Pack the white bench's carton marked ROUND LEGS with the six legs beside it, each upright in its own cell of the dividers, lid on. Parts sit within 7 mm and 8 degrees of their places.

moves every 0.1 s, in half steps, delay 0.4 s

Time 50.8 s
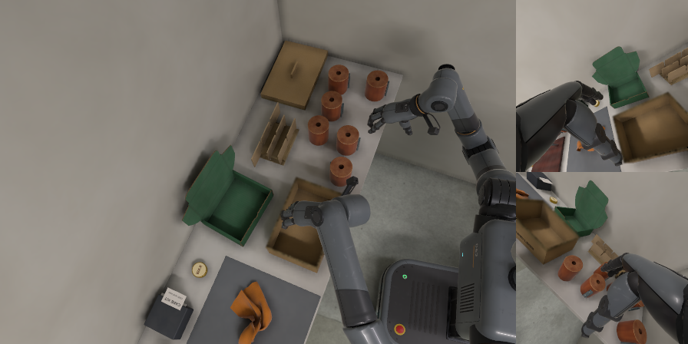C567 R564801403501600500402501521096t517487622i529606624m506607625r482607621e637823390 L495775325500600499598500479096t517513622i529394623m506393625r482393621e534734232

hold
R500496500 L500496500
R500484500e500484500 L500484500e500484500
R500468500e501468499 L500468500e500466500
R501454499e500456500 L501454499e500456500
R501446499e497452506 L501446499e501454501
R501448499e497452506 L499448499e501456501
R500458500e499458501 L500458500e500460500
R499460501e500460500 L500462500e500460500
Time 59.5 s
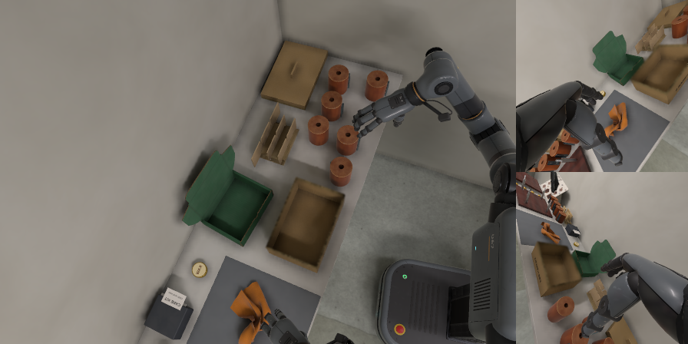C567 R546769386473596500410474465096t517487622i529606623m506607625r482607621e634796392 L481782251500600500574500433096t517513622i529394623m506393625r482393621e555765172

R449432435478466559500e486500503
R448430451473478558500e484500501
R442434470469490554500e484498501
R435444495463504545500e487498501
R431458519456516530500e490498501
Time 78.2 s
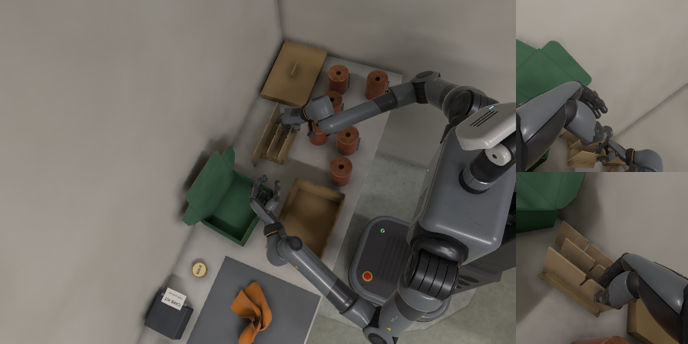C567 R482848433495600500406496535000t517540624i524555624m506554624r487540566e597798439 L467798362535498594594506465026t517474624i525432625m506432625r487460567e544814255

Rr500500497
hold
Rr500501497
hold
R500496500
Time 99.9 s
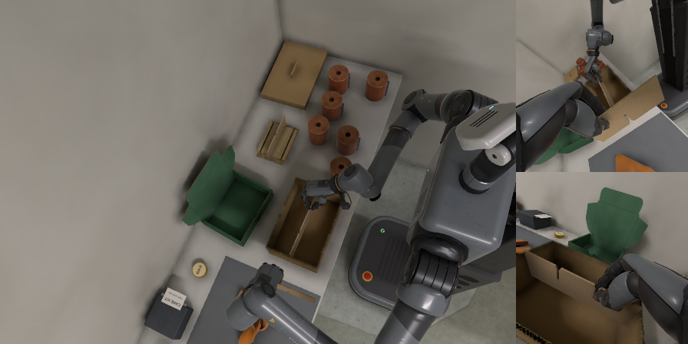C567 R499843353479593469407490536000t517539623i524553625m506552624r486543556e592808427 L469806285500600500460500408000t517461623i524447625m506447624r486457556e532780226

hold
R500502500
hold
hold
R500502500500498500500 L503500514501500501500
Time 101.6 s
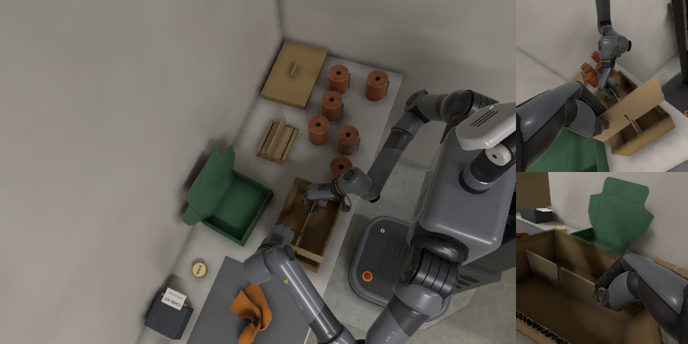C567 R499848353479592468406491534000t517539623i524553625m506552624r486543556e594808427 L478808320495600508458505409000t517461623i524447625m506447624r486457556e525788236

L501516507
L500510500
hold
hold
L500500500
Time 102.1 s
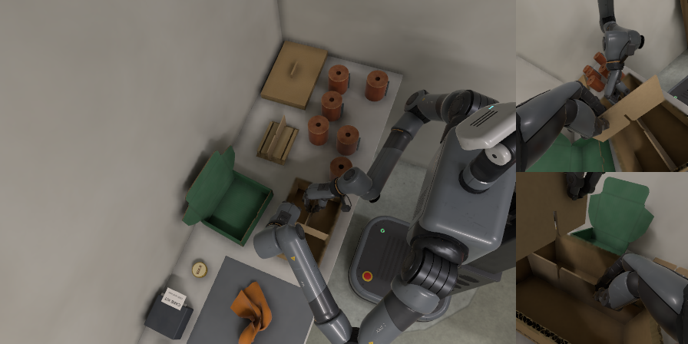C567 R499848353479592468406491534000t517539623i524553625m506552624r486543556e594808427 L481813334493599512457508410000t517461623i524447625m506447624r486457556e523791241

Rt504530485i498480490
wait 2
R500502500500496500500 L501512501501500499500
L500526503
L500530503t506470485i498523489m500512494
R500502500501498499500 L500528500
L504520499499500499500
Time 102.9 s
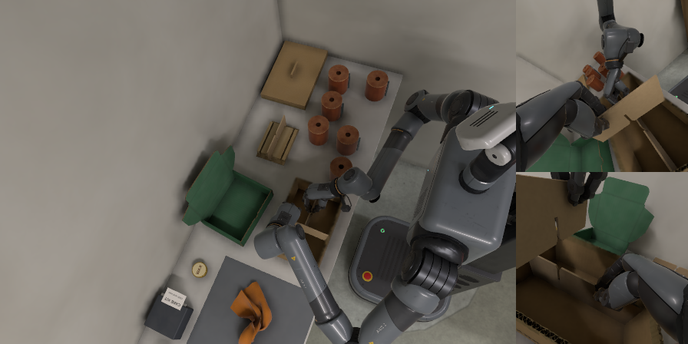C567 R499848353479592468406490533000t517539623i524553625m506552624r486543556e594808427 L481815334493599512457508410000t517461623i524447625m506447624r486457556e524792241

L504514499499500496500
L500516500497500494500
L494520503496500493500
L492522503497500492500
L492526503496500490500
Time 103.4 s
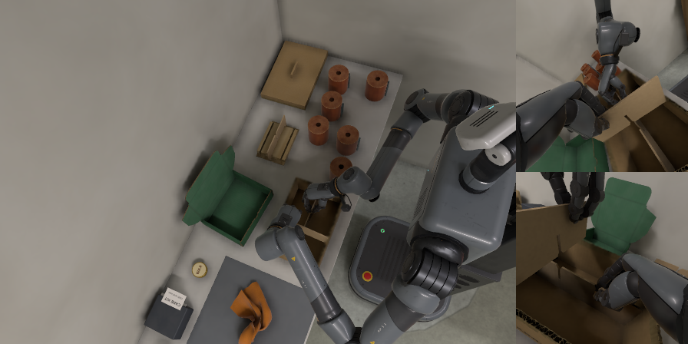C567 R499848353480593468406491532000t517539623i524553625m506552624r486543556e593808428 L482821334495599512457509410000t517461623i524447625m506447624r486457556e525793241

L493528504497500492500
L493530504497500494500
L494534503499500496500
L497536503
L499538501
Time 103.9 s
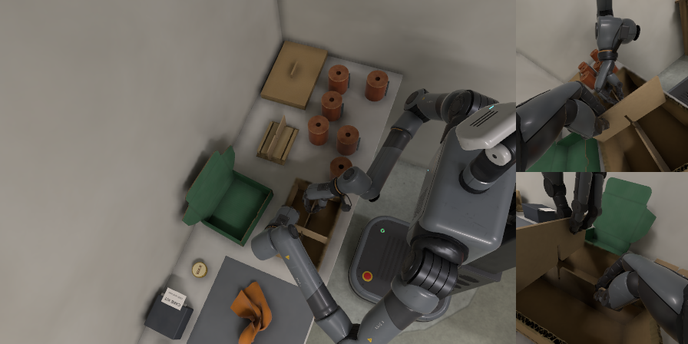C567 R500848353480593468406491532000t517539623i524553625m506552624r486543556e593808428 L481827335502600509458509410000t517461623i524447625m506447624r486457556e523795244

L499542499
L499542499
L499540501
L499538501
L500538503
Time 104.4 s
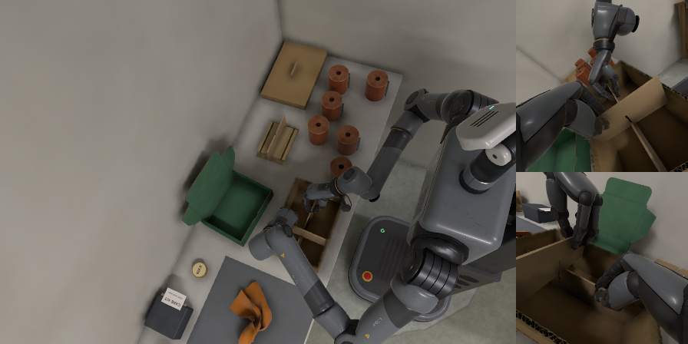C567 R500848353480593468406491532000t517539623i524553625m506552624r486543556e593808428 L480837335505600508458509410000t517461623i524447625m506446624r486457556e524797246

L499528501
Rm500486492 L499520501
L499512501
hold
hold
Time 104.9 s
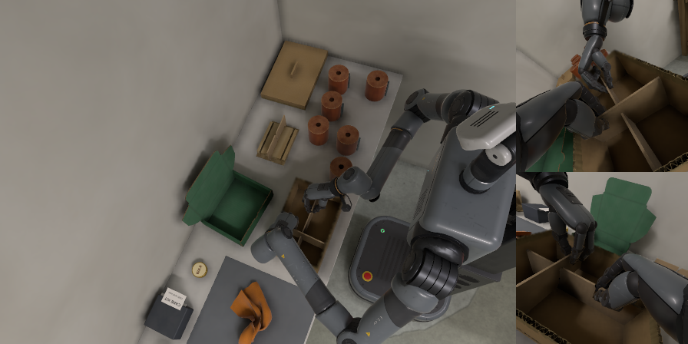C567 R500848353480593468406491532000t517539623i524553625m506552624r486543556e593808428 L480847335505600508458509410000t516461623i524448625m506446625r486457556e525799248

hold
hold
L497502497500490500500
L496502493500482500500
L497500494500486500500
L497500497
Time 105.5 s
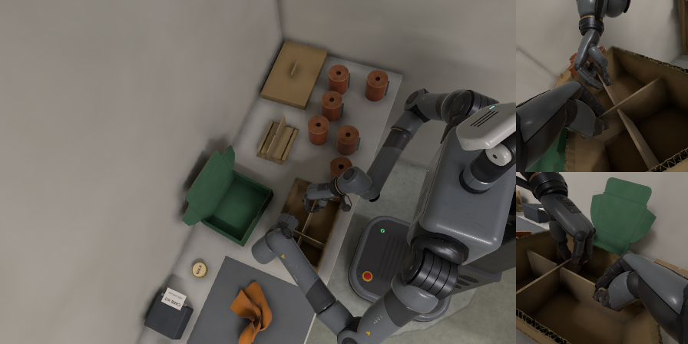C567 R500848353480593468406491532000t517539623i524553625m506552624r486543556e593808428 L480849335505600508459509409000t516461623i524448625m506446625r486457556e526800248

hold
hold
hold
L497502497500498500500
L497500497500496500500
Lt508470485m500513492
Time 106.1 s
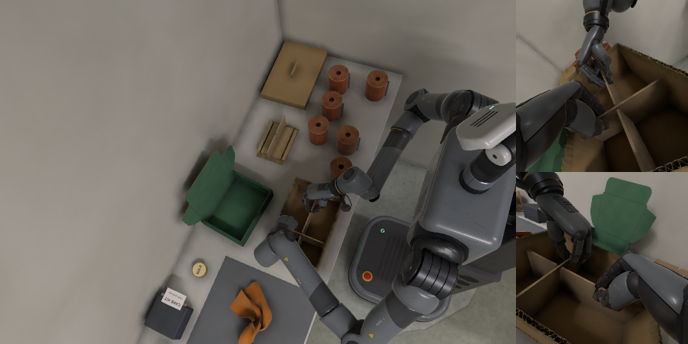C567 R500848353480593468406491532000t517539623i524553625m506552624r486543556e593808428 L479849334504600508466509406000t516461623i524448625m506446625r486457556e528800246

L499502499
hold
hold
hold
Rt501516494i499489496m500493497 Lt503484494i499511495m500507497
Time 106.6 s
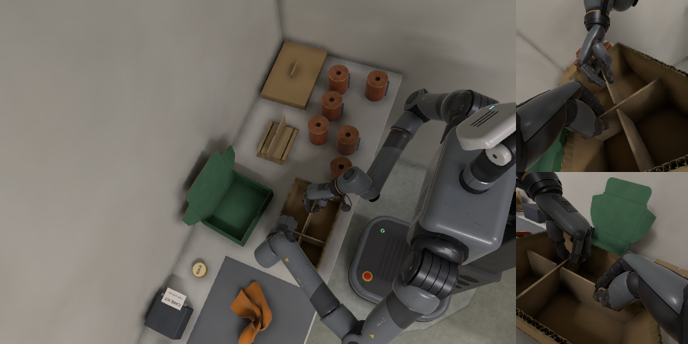C567 R500848353480593468406491532000t517539623i524553625m506552624r486543556e593808428 L479849334504600509467509406000t517461623i524448625m506446624r486457556e529800246

Rt501500500i500499500m500499500 Lt501500500i500501500m500501500
Rt500499500i500501500m500501500 Lt500501500i500499500m500499500
Rt500499500i500502500m500502500 Lt500501500i500499500m500498500
Rt500499499i500502499m500502499 Lt500501500i500498500m500498500
Rt500498499i500503499m500503499 Lt500502500i500498500m500497500
Rt499491500i501511500m500509500r500499504 L500500500t500509500i501488500m500492500r500501504
Rt499487500i501513500m500513500r500499505 Lt500512500i501487499m500489500r500501505
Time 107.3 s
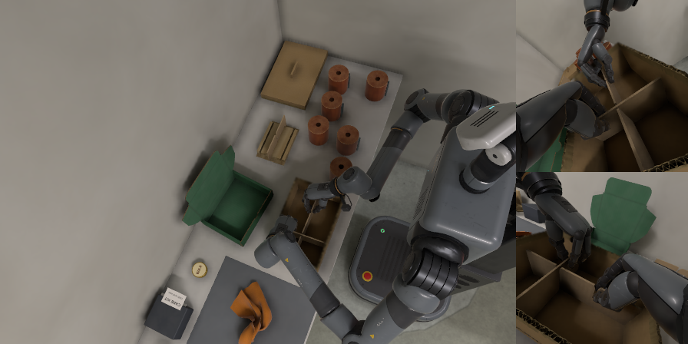C567 R500849353480593468406491532002t518536623i524555625m506554625r486543556e593808428 L479849334504600508467509406002t517463623i524446626m506444625r486457556e529800246

Rt499491501i501509500m500511501r500499505 Lt500509500r500501505
Rt500496500r500499505 Lt500504500r500501505
Rr500499505 Li500499500r500501505
Rr500499504 Lr500501504
hold
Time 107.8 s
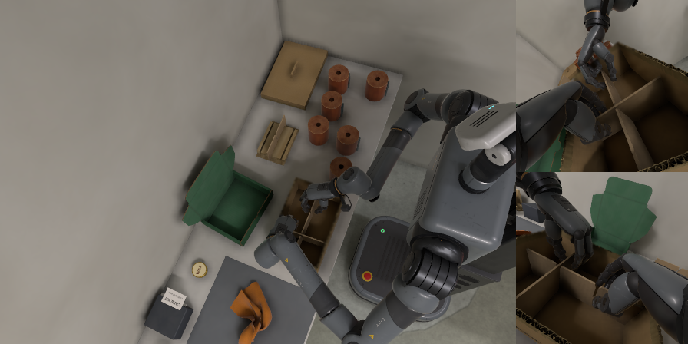C567 R500849353480593468406491532025t517525623i525567625m506566624r487542561e593808428 L479850334504600508468509406024t517474623i525433625m506434625r487458561e529800246

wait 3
R500498500 L500498500
R500492500 L500494500
R500478500 L500482500
R500458500e490490510 L500464500
R500440506e484484516 L501446501499500499500
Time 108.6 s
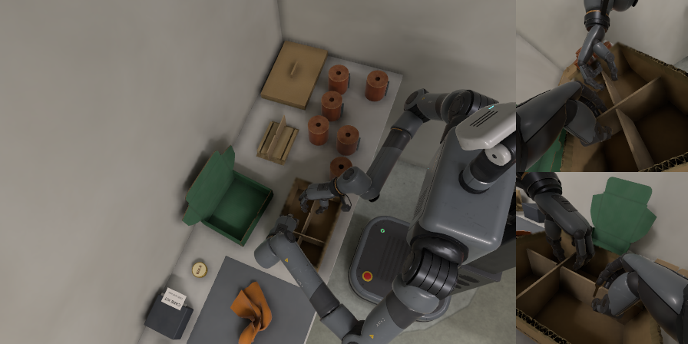C567 R499849353480593468406491532026t517525623i525568624m506568625r487540566e593808428 L479849334504600508468509406026t517475623i525432625m506432625r487460566e529800246

R497428514e483480520 L500430503500498497500
R487436535504500499500 L500428508503494492500
R478458562507500496500 L497438514506490486500
R471480584510502496500 L496456521510486479500
R468494598511502494500 L493470527513482473500
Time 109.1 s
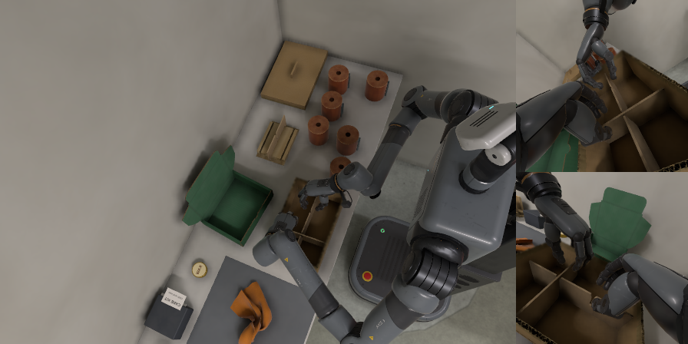C567 R499834355480593468406491532026t517525623i525568624m506568625r487540566e591805431 L479836334505599509469510405026t517475623i525432625m506432625r487460566e526797244

R466500605511502494500e504454544 L493478530514480472500
R465500606511502494500 L493480530514480472500
R463500605511502494500 L494480528514480472500
R465502603511502494500 L494480528514480472500
R465502603513502496500 L494482528513480470500
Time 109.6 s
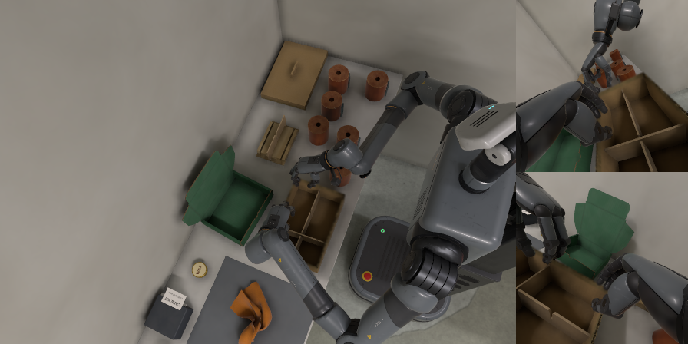C567 R492831377484596476406492532026t517525623i525568624m506568625r487540566e590795441 L478826340522596519485523404026t517475623i525432625m506432625r487460566e524798248

R465502606513502496500 L494482528513480470500
R465502603511502494500e492462520 L496480530513480473500
R465500606513502493500 L496480530513480473500
R466500602513502496500 L497482528514480472500
R468502598513502496500 L496482527514480472500
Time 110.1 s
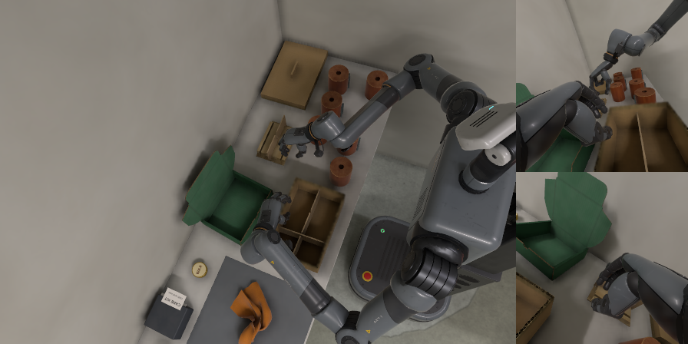C567 R482832406489599487406494533026t517525623i525568624m506568625r487540566e591785448 L478820349542583536511535407026t517475623i525432625m506432625r487460566e525802253

R473502581510502496500 L497482528514480472500
R482500555506500497500 L497480528514480472500
R490500530504500499500 L497480528513480470500
R496500513 L497482528513478470500
L500482528514478472500
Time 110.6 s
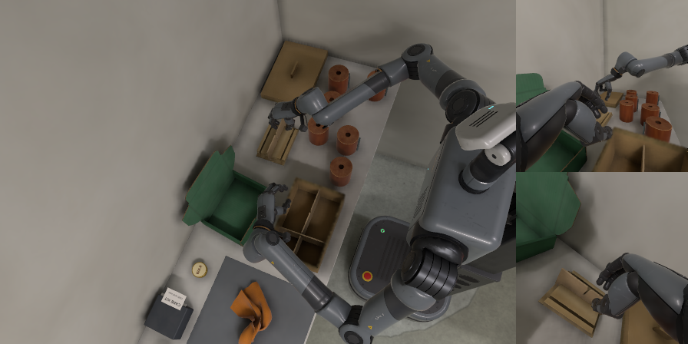C567 R474833433495600498406496533026t517525623i525568624m506568625r487540566e587778451 L477815358553565555538539416026t517475623i525432625m506432625r487460566e528806256

R500498500 L500482528514480472500
L497482528513480473500
L497482531514480472500
L499482530514480472500
L500482528513480470500
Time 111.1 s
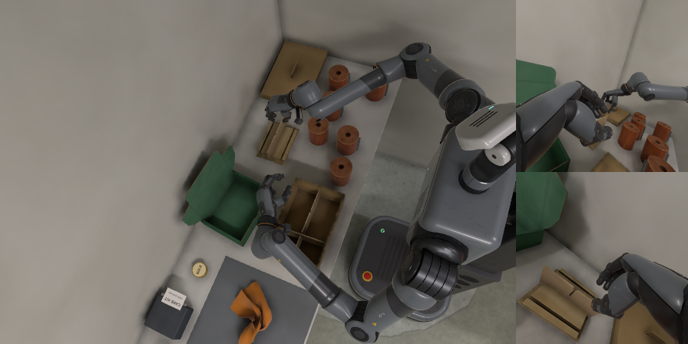C567 R472833437495600500406496533026t517525623i525568624m506568625r487540566e586777451 L476809366556542572564534431026t517475623i525432625m506432625r487460566e533811260

L500482528513480470500
L500482528514478472500
L501482530513480473500
L500484528511480475500
L500486525510484479500
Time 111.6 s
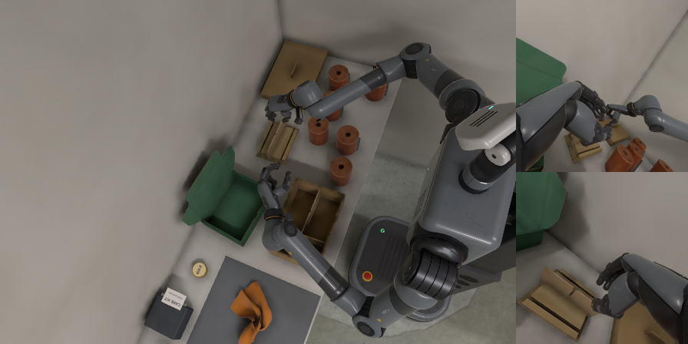C567 R472833437495600500406496533026t517525623i525568624m506568625r487540566e586777451 L475803375549518586583521448026t517475623i525432625m506432625r487460566e539815263

L500490517507490484500
L500494508504494490500
hold
hold
L500500500
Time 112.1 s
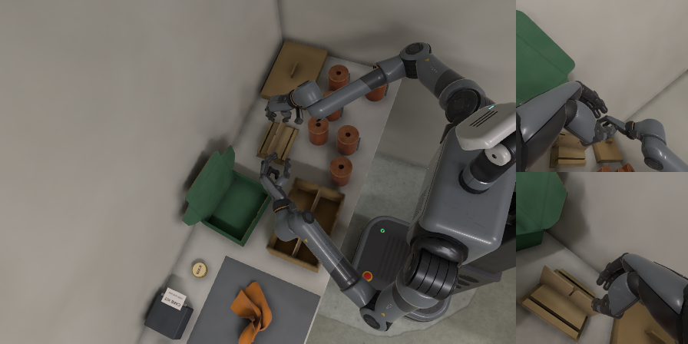C567 R472833437495600500406496533026t517525623i525568624m506568625r487540566e586777451 L475798382537500593593507463026t517475623i525432625m506432625r487460566e545818268

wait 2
R500510500
R501522499
R501538499
R501546499500502500500
R501544499e497514492
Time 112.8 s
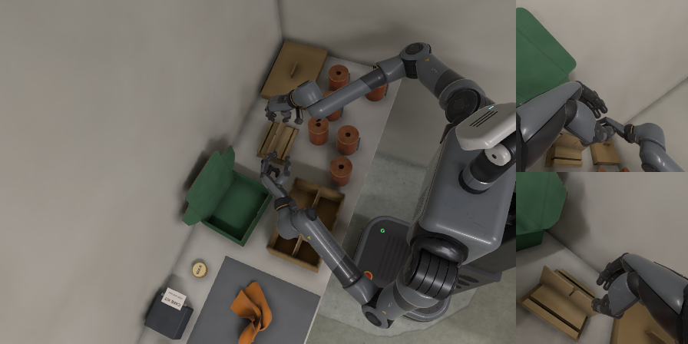C567 R472833437495600500406496533026t517525623i525568624m506568625r487540566e586777451 L475798382535499593593505465026t517475623i525432625m506432625r487460566e546819269

R500536500
R500530500
R501528499
R500520500
R500512500
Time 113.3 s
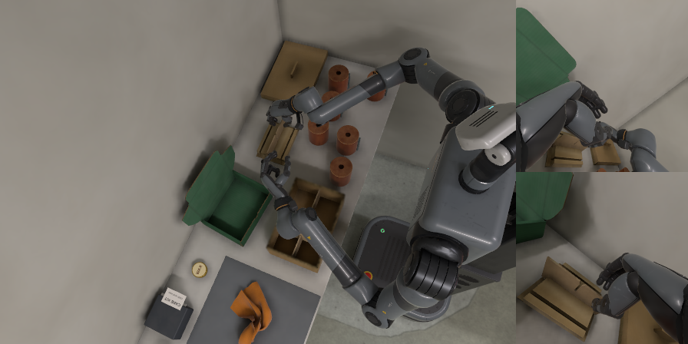C567 R473843437495600500406496534026t517525623i525568624m506568625r487540566e585781449 L475798382535499593593505465026t517475623i525432625m506432625r487460566e546818269

R500506500
hold
hold
hold
Rt500504501i500496501m500495500
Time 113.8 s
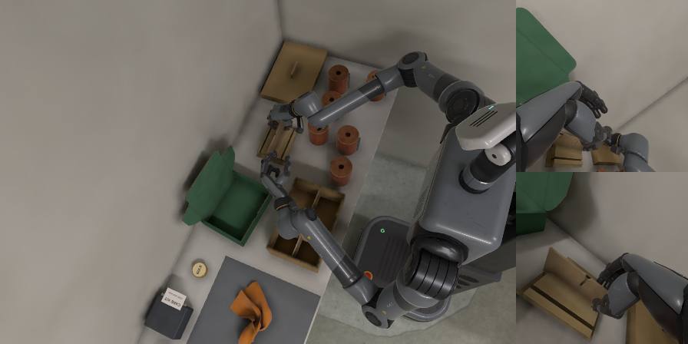C567 R472849437495600500406496534026t517525623i525568624m506568625r487540566e585784447 L475798382535499593593505465026t517475623i525432625m506432625r487460566e546818269

Ri500496501
Rt500504500i499495500m500494500
Rt500505500i499492500m500494500
Rt500505500m500494500
Ri499493500m500494500
Rt500505500i499492499m500494500
Rt500505500m500494500
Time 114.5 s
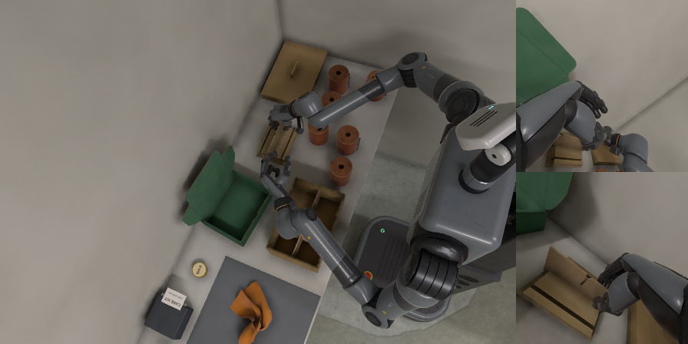C567 R472849437495600500406496534017t517529624i525563625m506562625r487540566e585784447 L475798382535499593593505465026t517475623i525432625m506432625r487460566e546818269

Rt500506499
Rt500506498i500496498m500497498
Rt502519493i499489496m500492495r500500498
Rt504530486i499483492m500487491r500500497
Rt505533483i499482491m500485491
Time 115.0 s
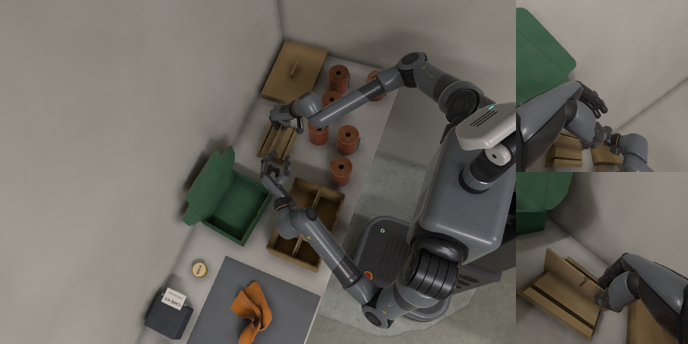C567 R472849437495600500406496534002t517535624i524554625m506553625r487540566e585784447 L475798382535499593593505465026t517475623i525432625m506432625r487460566e546818269

Ri498481491r500500497
Rt505532484r500500497
hold
Rr500500497
R500496500
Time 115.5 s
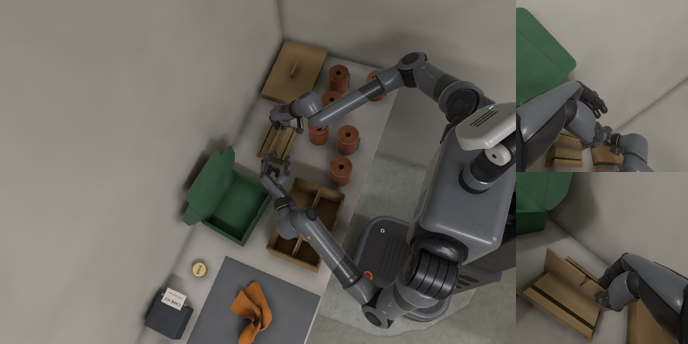C567 R472849437495600500406496534000t517538623i524553625m506552624r487540563e585784447 L475798382535499593593505465026t517475623i525432625m506432625r487460566e546818269

R500490500
R501474499r500501498
R501452499
R501430499
R501412499i498480491r500501499
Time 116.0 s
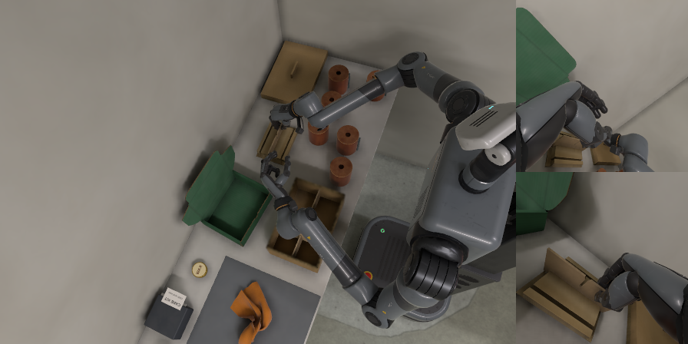C567 R472848437495600500406496534000t517538623i524553625m506552624r487540559e585783447 L475798382535499593593505465026t517475623i525432625m506432625r487460566e546818269

R501406499499500501500e501454521
R503410497494500503500
R506426494487500504500
R508450489479500507500
R511468486472498511500
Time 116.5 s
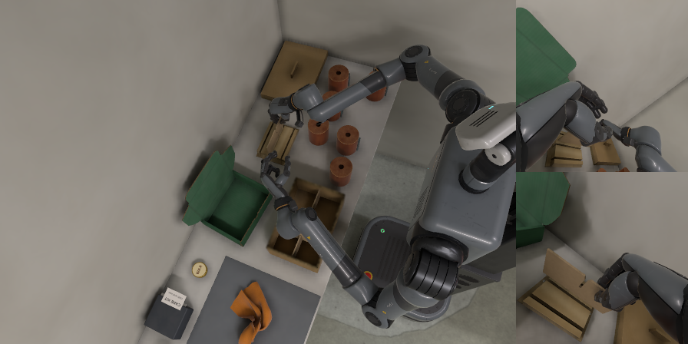C567 R473831437495600500406495534000t517538623i524553625m506552624r487542557e586775452 L475798382536499593593505465026t517475623i525432625m506432625r487460566e546818269

R513478484468498513500
R514482486466500514500
R514484483466500514500
R514486483466500514500
R513484482466500514500
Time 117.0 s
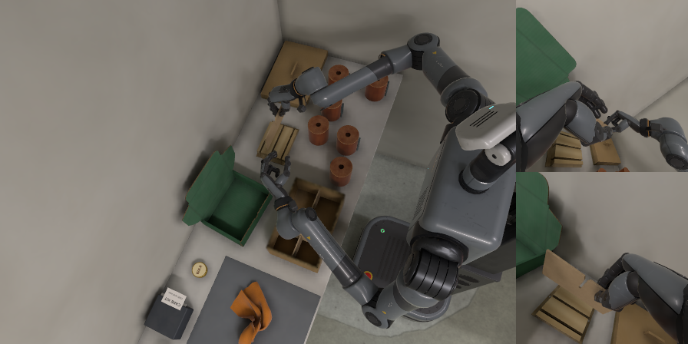C567 R474816434487598482406494535000t517538623i524552625m506552624r487542557e593771455 L475798382536499593593505465026t517475623i525432625m506432625r487460566e546818269

R513486484466500514500
R513486484466498514500e531496503
R514486483466498514500e528496503
R513486482466500514500e525500500
R513486482466500514500
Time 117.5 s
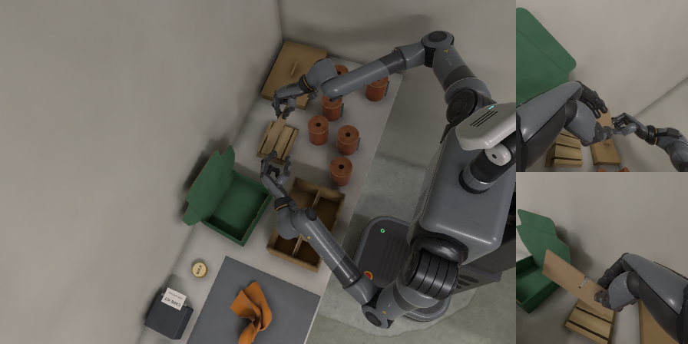C567 R477811428475584453407493537000t517538623i524552625m506552624r487542557e603772456 L475798382536499593593505465026t517475623i525432625m506432625r487460566e546818269

R514486480466500514500
R514488480466500514500
R511488480466500514500i498480490m500486493r500501499
R511488480468500513500
R511490480468500513500
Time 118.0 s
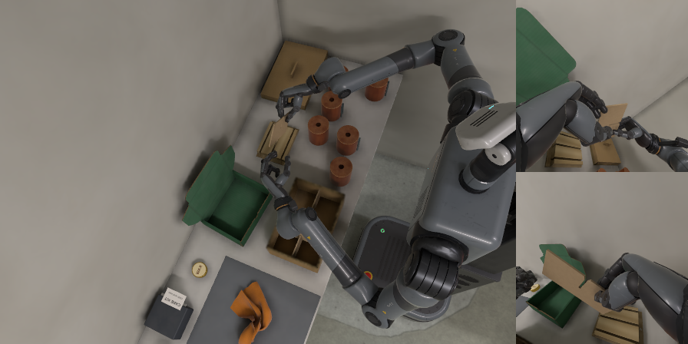C567 R481806422465561429408493539000t517538623i524552625m506552624r487542557e610771456 L475798382536499593593505465026t517475623i525432625m506432625r487460566e546818269

R513490479466498514500
R514488480466498514500
R513488482466500514500
R511490480468500513500
R508492483475500511500
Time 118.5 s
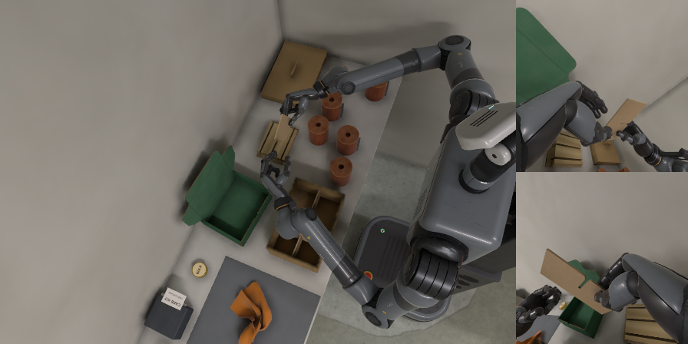C567 R484802416459531415409493541000t516538623i524552625m506552625r486543556e615782451 L475798382535499593593505465026t517475623i525432625m506432625r487460566e546818269

R506494489483500509500
R503498494490500504500
R503500497e500504497
R501500499497498500500e500498503
hold
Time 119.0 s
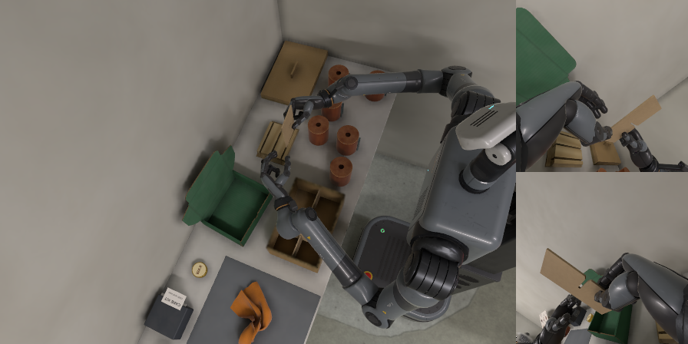C567 R486798411457500410410494543000t516538623i524552625m506552625r486543556e618799438 L475798382536499593593505465026t517475623i525432625m506432625r487460566e546818269

R500498500500500500500
hold
hold
hold
L504500510501498501500
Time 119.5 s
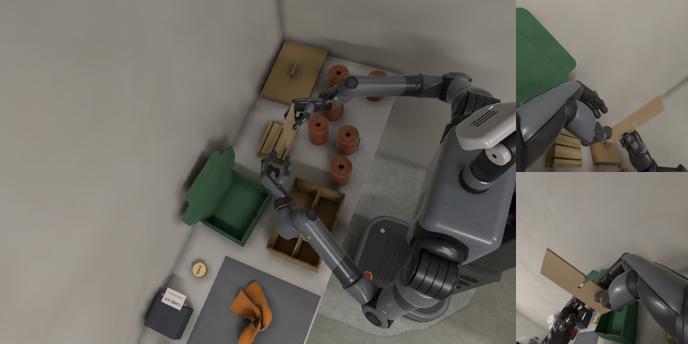C567 R487798410457498410410494543000t516538623i524552625m506552625r486543556e618800438 L475798382535499593593505465026t517475623i525432625m506432625r487460566e546818269

L510502521503496503500
Rt506532485i498480490m500486492 L516504535503496503500
L518504544504496504500
L516500541
L513502535e501504524
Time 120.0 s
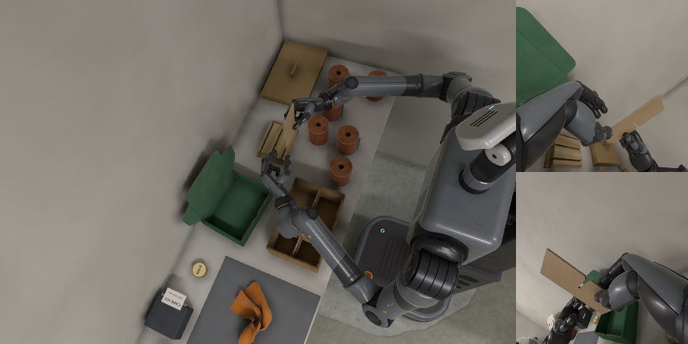C567 R487797410457498410410494543000t516538623i524552625m506552625r486543556e618800438 L476798384534498594594507466026t517475623i525432625m506432625r487460566e547819270

L511500531e493500513
L510498527e494500514
L506498520e497500511
L504500513e497500506
L504500507e497500500
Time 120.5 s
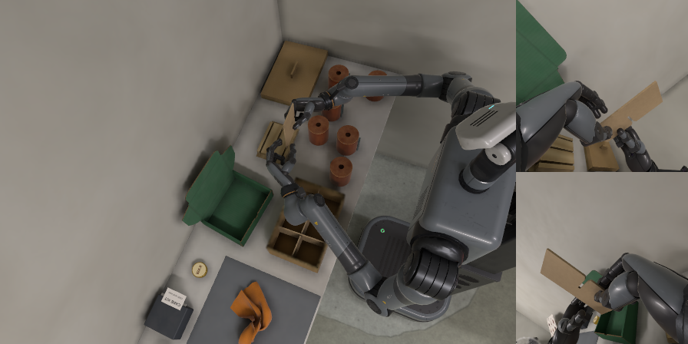C567 R487797410457498410410494543000t517538623i524552625m506552625r486543556e618800438 L480799395533497594594509468026t517475623i525432625m506432625r487460566e548820277

hold
hold
Lt500498500i500503500m500503500
Lt500495500i500505500m500505500
Li500505500m500505500
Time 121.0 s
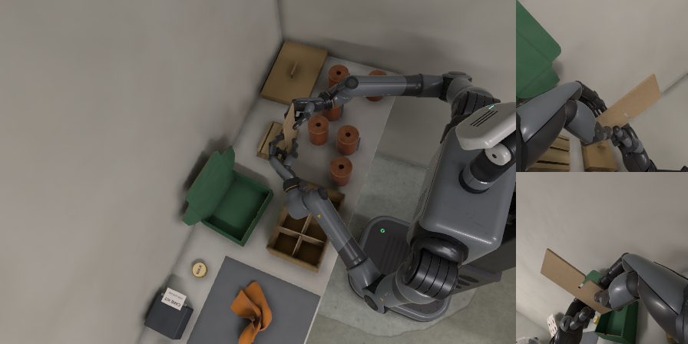C567 R487797410457498410410494543000t517538623i524552625m506552625r486543556e618800438 L481799398533497594594509468026t517475623i525432625m506432625r487460566e547820279

Lt500496500i499505500m500506500
Lt500496500i499505500m500506500
Lt500496500i499505500m500506500
Lt500496500i499506500m500506500
Lt500496500i499506500m500506500
Lt500496500i499506499m500506499
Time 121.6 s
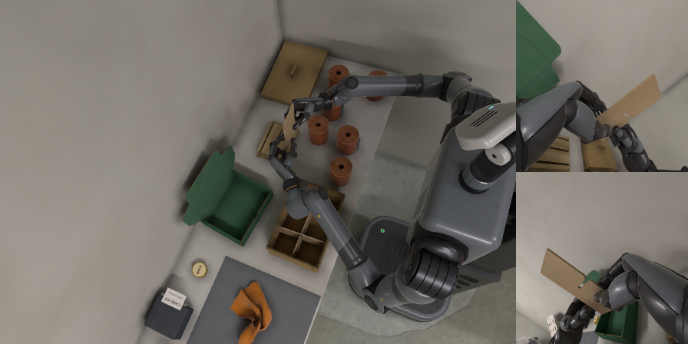C567 R487797410457498410410494543000t517538623i524552625m506552625r486543556e618800438 L481799398533497594594509468015t517469623i525438625m506439625r487460566e547820279

Rt507532484i498479489 Lt500496500i500505499m500501499
Lt500499500i500502499m500501499
Lt501488496i499507498m500507497r500500499
Lt503476489i499513494m500513493r500500497
Lt505468483i499518491m500517490
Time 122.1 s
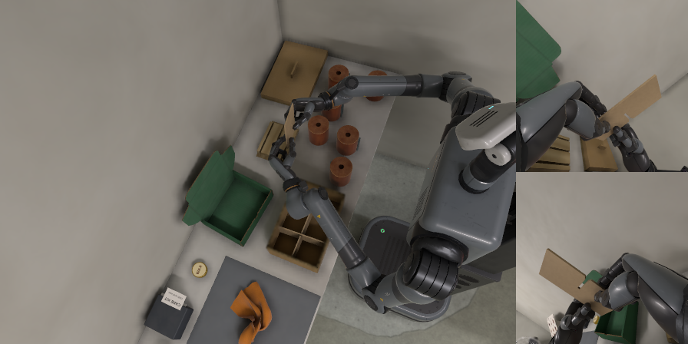C567 R487797410457498410410494543000t517538623i524552625m506552625r486543556e618800438 L481799398533497594594509468001t517464624i524446625m506447625r487460566e547820279

L500500500t505469484r500500497
Rt505525489i499484492m500490494 Li499518492m500516491r500500497
Rt501509497i500494498m500496498
R500500500t500499500i500501500m500501500 Lr500500497
Rt500499500i500501500m500501500
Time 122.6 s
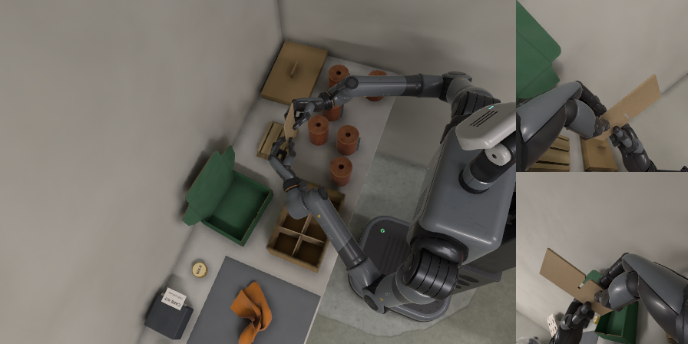C567 R487797410457498410410494543000t517538623i524552625m506552624r486543556e618800438 L481799398533497594594509468000t517461623i524447624m506448624r487460564e547820279

Rt500499500i500502500m500502500 Lr500499497
Rt500499500i500502500m500502500
Rt500495500i501507500m500507500r500499502
Rt500489500i501512500m500512500r500499505 Lr500499498
Rt500486499i501512500m500512500r500499505
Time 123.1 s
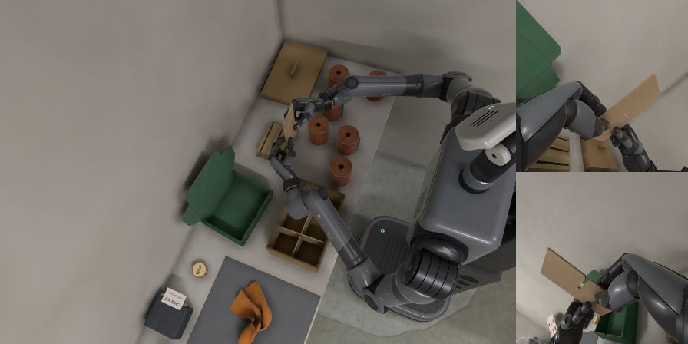C567 R487798410457498410410494543002t517535624i524554625m506553625r486543556e618800438 L481799398533497595594509468000t517461623i524447625m506448624r487460560e547820279

Rt500493500r500499505
Rt500499500r500499505
Rt500503500r500499505
R500500500
hold
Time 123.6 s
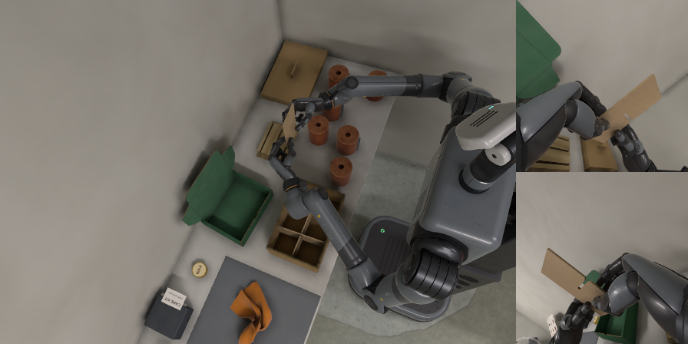C567 R487798410457498410410494543026t517524623i525566625m506566625r487542561e618800438 L481799398533497594594509468000t517461623i524447625m506448624r487458556e547820279

hold
R501500501
R501500504
R507500513
R513500524
R521502544501500499500 L499500496
